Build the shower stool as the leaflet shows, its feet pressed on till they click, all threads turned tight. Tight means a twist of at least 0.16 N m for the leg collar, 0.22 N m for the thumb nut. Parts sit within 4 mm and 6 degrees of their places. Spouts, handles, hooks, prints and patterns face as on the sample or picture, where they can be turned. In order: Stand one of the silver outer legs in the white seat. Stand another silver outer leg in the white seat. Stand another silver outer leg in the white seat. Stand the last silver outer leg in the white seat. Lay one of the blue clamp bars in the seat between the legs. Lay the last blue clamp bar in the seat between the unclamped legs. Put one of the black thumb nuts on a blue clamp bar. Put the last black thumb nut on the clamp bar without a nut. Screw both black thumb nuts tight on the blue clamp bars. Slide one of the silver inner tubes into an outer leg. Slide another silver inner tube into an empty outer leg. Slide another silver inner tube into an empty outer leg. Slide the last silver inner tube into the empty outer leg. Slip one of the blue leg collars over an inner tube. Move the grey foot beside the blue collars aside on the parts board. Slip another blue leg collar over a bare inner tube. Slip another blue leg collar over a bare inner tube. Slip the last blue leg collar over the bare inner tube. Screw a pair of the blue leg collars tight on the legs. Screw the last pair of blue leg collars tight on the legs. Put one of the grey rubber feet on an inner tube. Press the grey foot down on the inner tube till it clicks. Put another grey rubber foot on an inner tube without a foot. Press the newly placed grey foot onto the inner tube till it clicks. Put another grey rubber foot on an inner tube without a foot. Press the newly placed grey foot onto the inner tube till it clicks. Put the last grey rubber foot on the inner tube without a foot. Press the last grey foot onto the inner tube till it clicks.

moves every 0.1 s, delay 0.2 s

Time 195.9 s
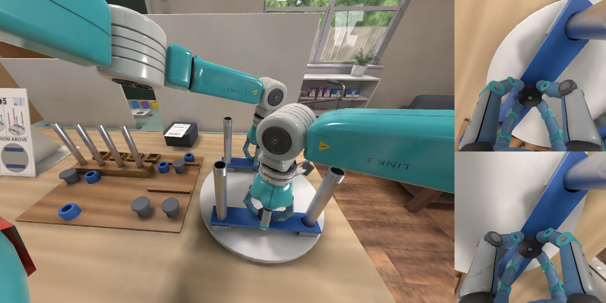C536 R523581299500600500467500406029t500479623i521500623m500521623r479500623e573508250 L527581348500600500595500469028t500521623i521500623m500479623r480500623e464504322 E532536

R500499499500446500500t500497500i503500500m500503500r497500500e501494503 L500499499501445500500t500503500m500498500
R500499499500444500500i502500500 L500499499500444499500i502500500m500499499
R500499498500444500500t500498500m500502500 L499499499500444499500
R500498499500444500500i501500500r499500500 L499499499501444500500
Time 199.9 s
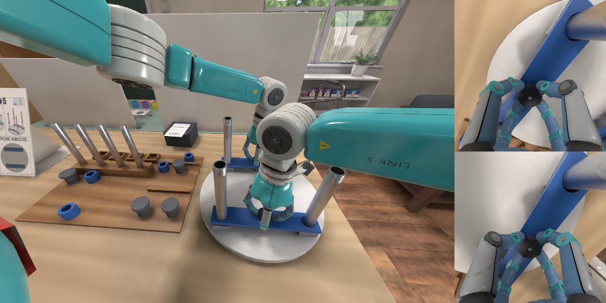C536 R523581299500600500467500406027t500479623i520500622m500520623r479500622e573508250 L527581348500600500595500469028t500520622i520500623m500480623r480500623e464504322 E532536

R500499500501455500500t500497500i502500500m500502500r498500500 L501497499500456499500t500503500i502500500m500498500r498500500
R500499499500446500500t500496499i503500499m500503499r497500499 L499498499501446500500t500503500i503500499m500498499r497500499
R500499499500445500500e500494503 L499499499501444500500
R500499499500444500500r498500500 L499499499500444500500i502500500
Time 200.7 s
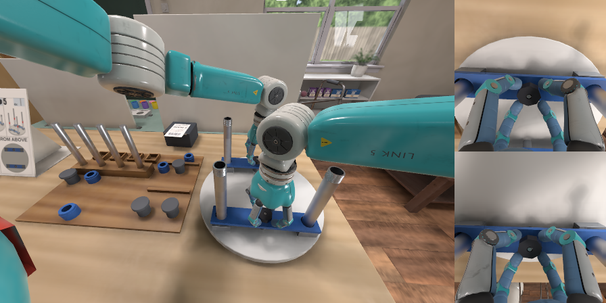C536 R523581299500600500574500432037t500474622i524500622m500525623r475500623e573503252 L527580348500600500566500575036t500525622i525500623m500475623r475500623e463508320 E532536

R500499499500448500500r499500500 L499498499501448501500i501500500r499500500
R500499500500467500500 L499498499500467500500t500502500i501500500m500499500e500506497
L500498500500487500500
R499498499500498500500i501500500
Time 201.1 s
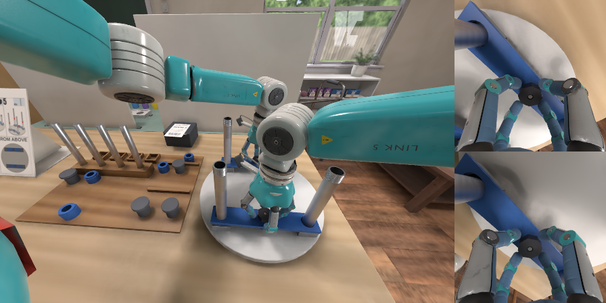C536 R523581299500600500600500506040t500473623i526500623m500527623r474500623e573499254 L527580348500600500492500600037t500525622i526500623m500474623r474500623e463510319 E532536

hold
L499499499
hold
Rt500505500i495500500m500495500r505500500 L499499499500501500500t500497500i496500500m500504500r504500500
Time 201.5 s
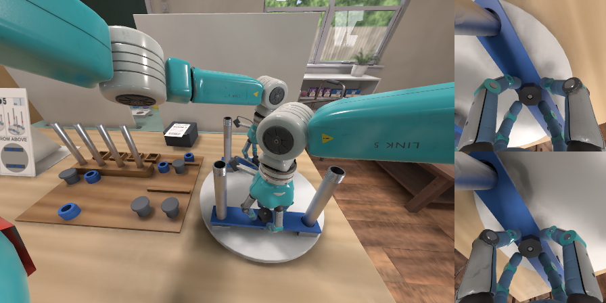C536 R522580299500600500598500517040t500473623i527500623m500527623r473500623e573499254 L527580348500600500481500598040t500527622i526500623m500474623r474500623e463510318 E532536

R500499499500501500500 L500499499
R500499499500502500500t500505500 L500500499500502500500t500497500i496500500m500504500
R500499499500502500500t500503500i495500500m500495500r505500500 Lt500497500i495500500m500504500r504500500
R500499499500514500500t500500499i499500500m500495500r505500500 L500499499500514500500t500497500m500504500r504500500
R500499500500535500500t500505498i495500498m500495498r505500498 L500498499500535500500t500501500i501500500m500502500r499500500
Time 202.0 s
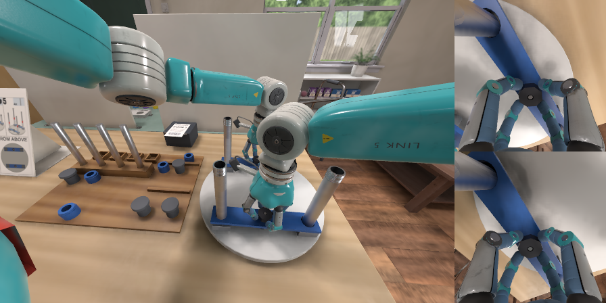C536 R522580299500600500599500516032t500477624i523500623m500523623r477500623e573499254 L527581348500600500483500598033t500524622i523500623m500477623r477500623e463510318 E532536

R500499500500549500500t500511496i486500494m500487494r513500494 L500498499500550499500t500495498i491500496m500508497r508500497
R500499500500554500500t500516493i479500490m500481490r519500490e500510496 L500499500499554499500t500489495i482500491m500516492r516500492
R500498500500556499500t500513495i484500493m500485493r516500493 L499499500500555500500m500514493r515500493
R500498499501556499500r516500493 L500498500500556500500i483500493
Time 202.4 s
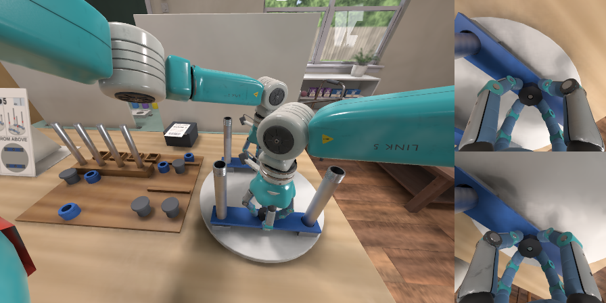C536 R523580299500600500596500473030t500478623i522500623m500521623r479500623e573500254 L527581348500600500526500597031t500523623i523500623m500479623r479500623e463509319 E532536

R500498499501556500500m500485493r516500492 L500498500500556500500t500490496i482500492m500514493r515500493
R500498499500556500500i484500493r517500492 L501498500500556500500i481500491m500516492r516500492
R500498499500556500500t500513494i484500492m500484492 L501497500500556500500t500488495i479500490m500518491r518500491
R500498500500555499500t500514493i482500491m500483491r518500490 L501497500500555500500t500487494i477500489m500520490r520500490
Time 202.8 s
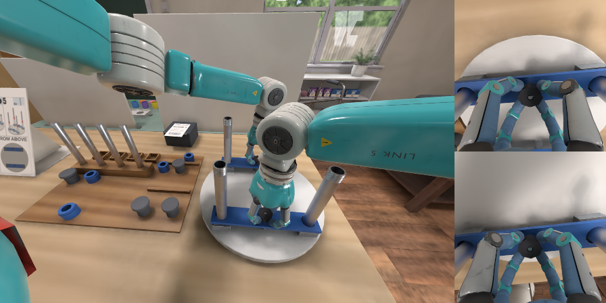C536 R523580299500600500546500411028t500479623i521500623m500521623r479500623e573504252 L527581348500600500588500547028t500522622i521500623m500480622r480500622e463506321 E532536

R500498499500543500500m500482491r519500490 L501498499500543500500
R500498499501522500500 L502497499500522500500
Rt500514493i481500490
Rt500515493i480499490m500480490r521499490
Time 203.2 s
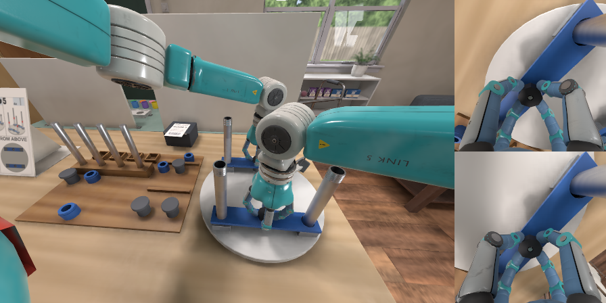C536 R523581299500600500472500404028t500479623i521500623m500521623r479500623e573507250 L527581348500600501597501474027t500521622i521500623m500481622r480500622e463504322 E532536

Rr521499489
Rt500516492i479499489m500479489
hold
R501497499
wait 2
R501497499500499500500t500512494i484500492m500484492r517500492 L501498499500499499500t500490496i483500492m500515493r515500493
R500497499500495500500t500504499i494500498m500494498r506500498 L501498499500495499500t500497499i494500498m500505498r505500498e500505498
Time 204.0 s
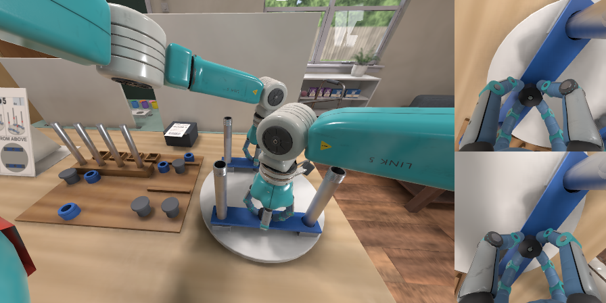C536 R523580299500600500467500406028t500479623i521500623m500521623r479500623e573507250 L527581348499600500595501469027t500521622i521500623m500480622r480500622e464504322 E532536

R500497499500476500500t500499500i501500500m500501500r499500500e499498502 L501498499500476500500t500501500i501500500m500499500r499500500
R500497499500456500500t500498500i502500500m500502500r498500500 L501498499500455500500t500502500i502500500m500498500r498500500
R501498499500446500500t500497500i503500500m500503500r497500500 L501498499500445500500t500503500i502500500m500498500r498500500
R500498499500444500500i503500500m500503500 L500499499500443500500
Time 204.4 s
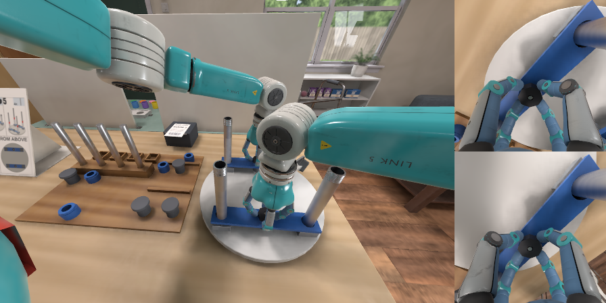C536 R523580299500600500491500400031t500477624i522500623m500522623r477500623e573507250 L527581348500600500600500491031t500523622i522500623m500478623r478500622e463505321 E532536

R499499499499444500500t500498500r498500500 L500499499501444500500t500500499
R499499500500444500500 L499499499501444500500t500499500
R499499499500444500500i501500500m500501500 L499499499500444500500t500499500
R500498499500444500500t500499500i501500500m500501500r499500500 L499499499500444500500i501500500m500500499r499500500
